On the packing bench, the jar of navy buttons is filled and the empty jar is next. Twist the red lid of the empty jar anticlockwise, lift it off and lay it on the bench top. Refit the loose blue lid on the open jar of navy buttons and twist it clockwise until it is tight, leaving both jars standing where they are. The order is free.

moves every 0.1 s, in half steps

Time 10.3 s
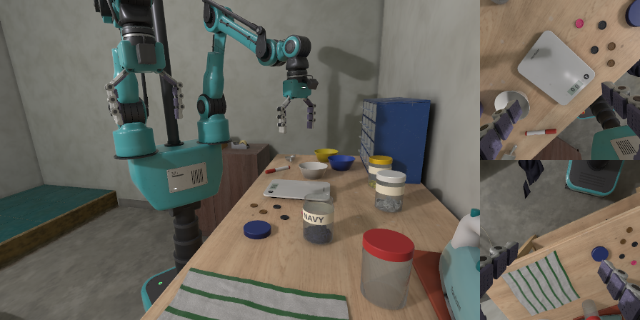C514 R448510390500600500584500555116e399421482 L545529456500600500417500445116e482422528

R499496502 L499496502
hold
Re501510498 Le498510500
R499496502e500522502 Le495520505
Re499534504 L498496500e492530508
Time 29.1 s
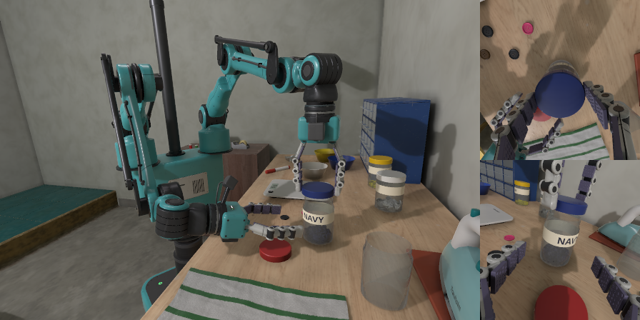C514 R522569381595520525526500403100e429486425 L541552387500600500590500457073e496467482

hold
hold
R512500505
R527502508
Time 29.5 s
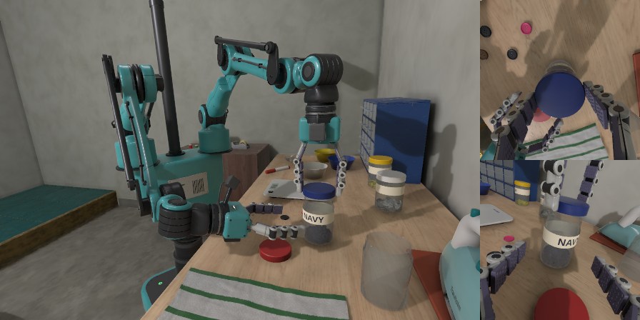C514 R523570382594520526526500404100e430486425 L541553387500600500590500457073e496468482

R551508517
R571512522
R580514526
R575512523
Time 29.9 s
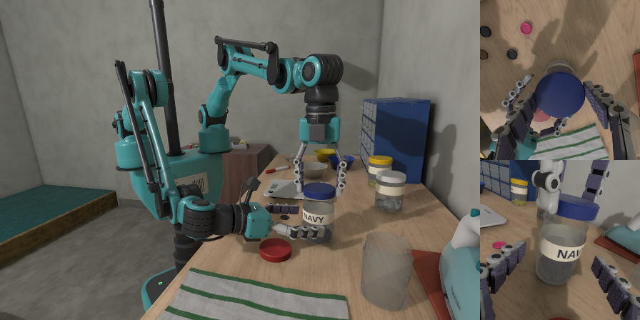C514 R536572385594520526527500404100e436490427 L542553387500600500590500457073e496468482

R558508519
R540504513
R520500507
hold
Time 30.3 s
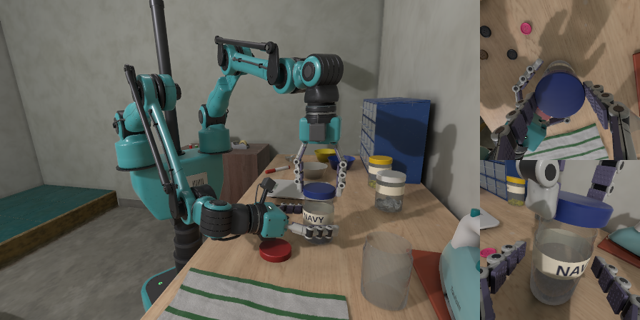C514 R543574387594520526526500404100e440492429 L542553387500600500590500457073e496468482

R500498502 L499496502
R499498502500500498460
R499498502500500498460
R499496502500500500460
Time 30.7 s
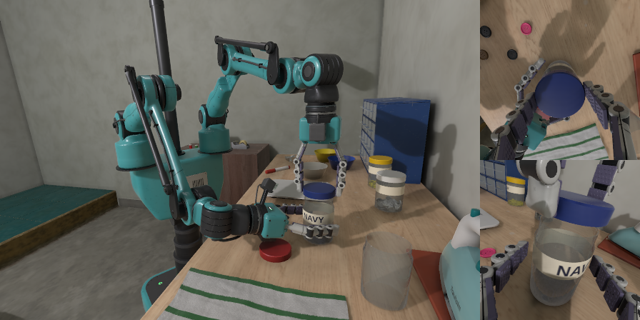C514 R543574387595520526526500404095e440493429 L542553387500600500590500457073e496467482

R498496500500500500460
R498496500500500500460
R498496500500500500490
R499496502500500500490
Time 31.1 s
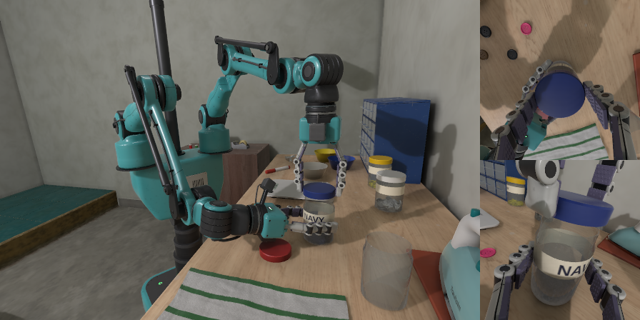C514 R543574387595520526526500404068e440493429 L541553387500600500590500457073e496467482

R499496502500500500490
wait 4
L499502502
L499508502
L498514500
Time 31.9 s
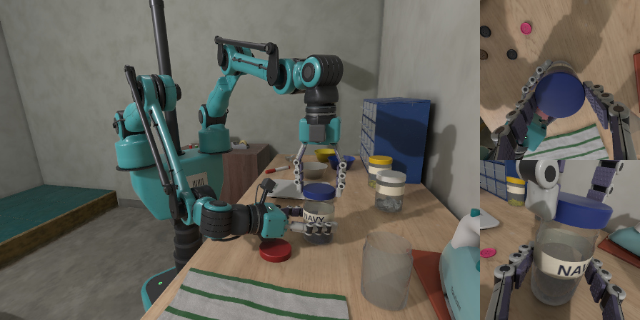C514 R542574387595520526526500404068e440493429 L541553387500600500590500457073e496468481

L498516500
L498514500
L499514502
L499512502
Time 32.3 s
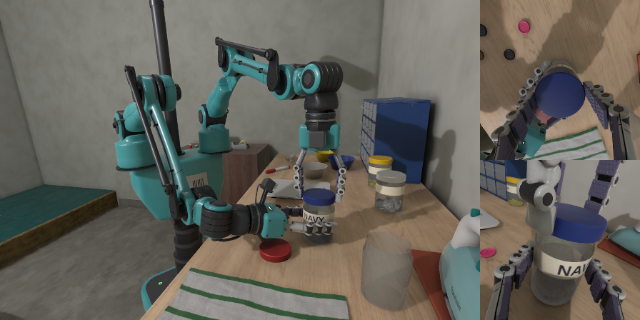C514 R543574387595520526526500404068e440493429 L541557386500600500590500457073e496469481

L500510502500502500500
L500504502500514500500
L499500502500532500500
L499498502500554500500
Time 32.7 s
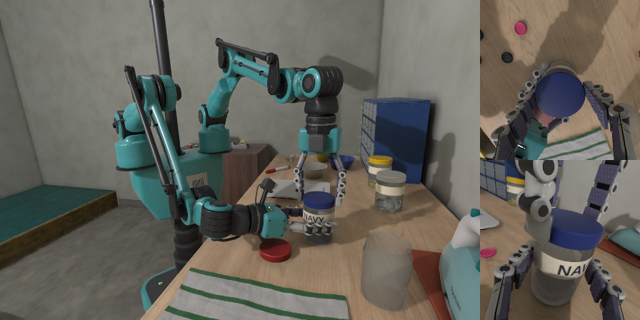C514 R542574387595520526526500404068e440493429 L541558387500600500587500450073e497469480

L499498502500574500500
L499498502500598500500
L499498502500614500500
L499498502500626500500
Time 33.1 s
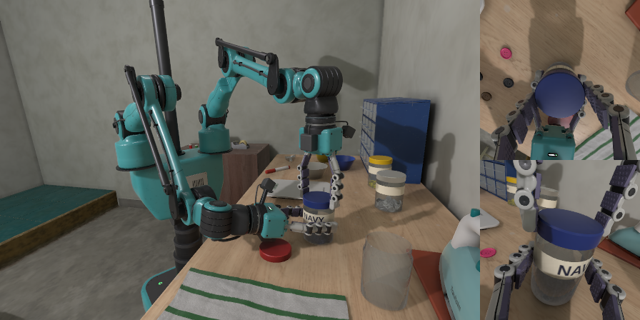C514 R542574387595520526526500404068e440493429 L541558387500600500556500417073e497469481

L499498502500628500500
L500498502500630500500
L500498502500630500500
L500498502500630500500
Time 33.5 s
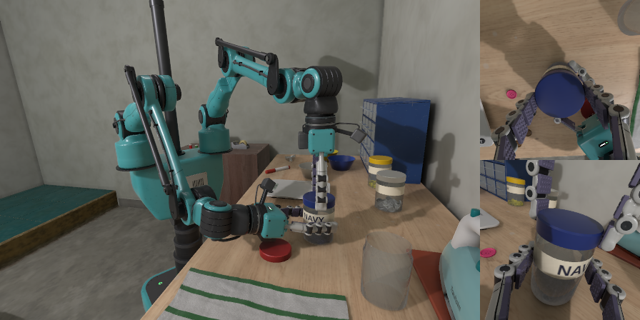C514 R542574387595520526526500404068e440493429 L541558387500600500471500404073e497469481

L500498502500630500500
L499498502500630500500
L500498502500630500500
L500498502500630500500
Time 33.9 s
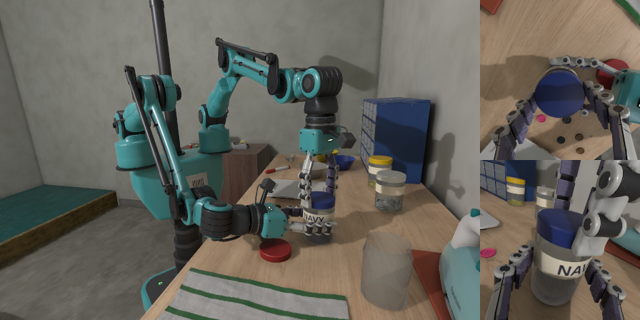C514 R542574387595520526526500404068e440493429 L542558387500600500411500454073e497469481

L500498502500630500500
L500498502500630500500
L499498502500630500500
L499498502500630500500
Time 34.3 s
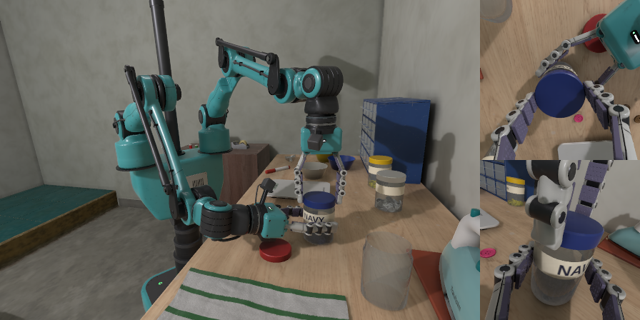C514 R543574387595520526526500404068e440493429 L542558387500600500402500521073e497469481

L500498502500630500500
L498498500500630500500
L500498500500630500500
L498498500500630500500
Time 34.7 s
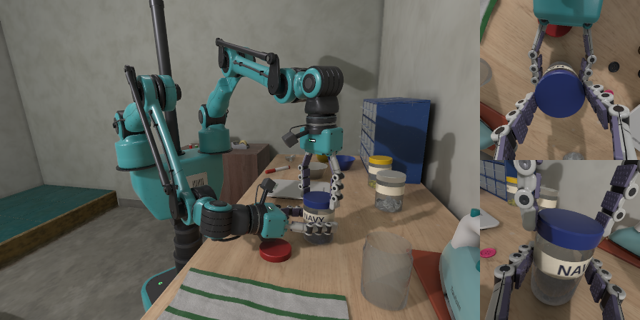C514 R543574387595520526526500404068e440493429 L542558387500600500455500590073e497469480

L498498500500628500500
L499498502500618500500
L499500502500606500500
L499502502498590500500
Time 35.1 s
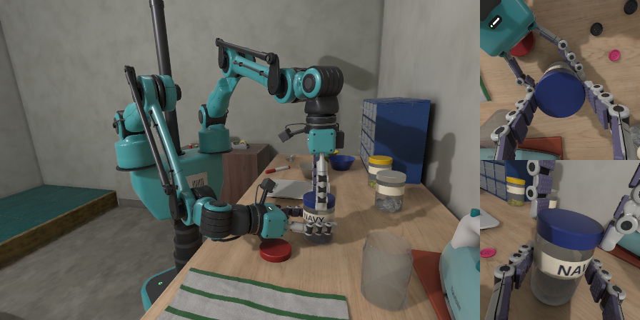C514 R542574387595519526526500404068e440493429 L542558387500600500527500596073e497469480

L499504502500576500500
L499508502500558500500
L498510500500542500500
L500514500500530500500
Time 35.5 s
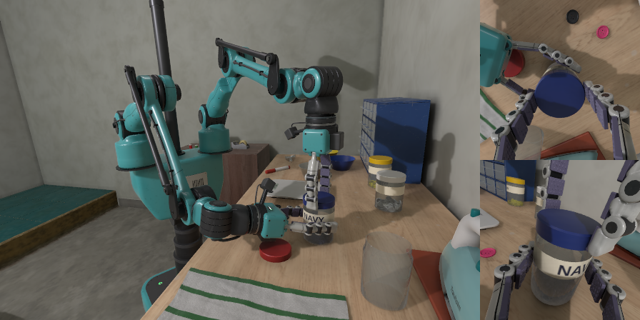C514 R542574387595520526526500403068e440493429 L541558387500600500562500579073e497469480

L500516500500522500500
L500518500500518500500
L500520500500514500500
L500518500500512500500
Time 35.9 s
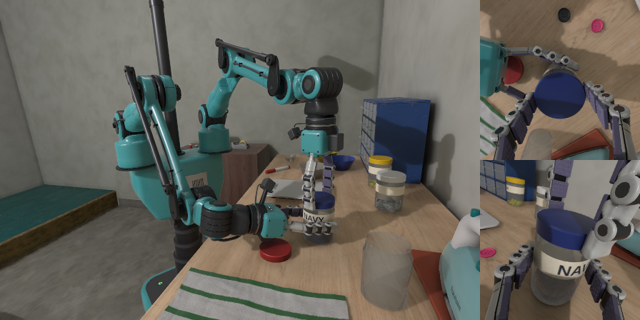C514 R542574387595520526526500403068e440493429 L542559387500600500570500571073e497470480

L500512500500510500500
hold
hold
hold
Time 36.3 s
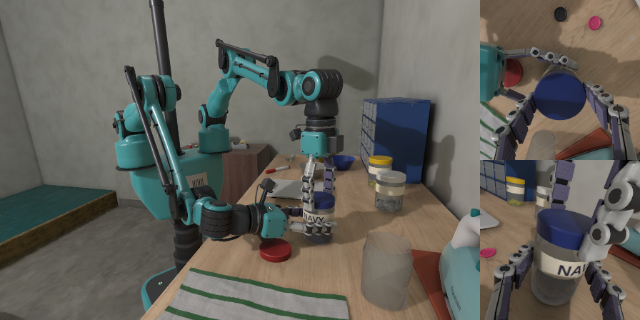C514 R542574387595520526526500403068e440493429 L542560387500600500574500567072e497470480

L499504502
L499502502500500500511
L499500502
hold
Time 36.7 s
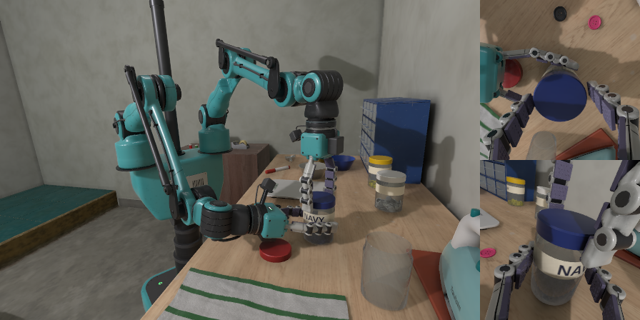C514 R543574387595520526526500404068e440493429 L542560386500600500574500567083e497470480

L499494502
L499492502
L499482502
L499468502
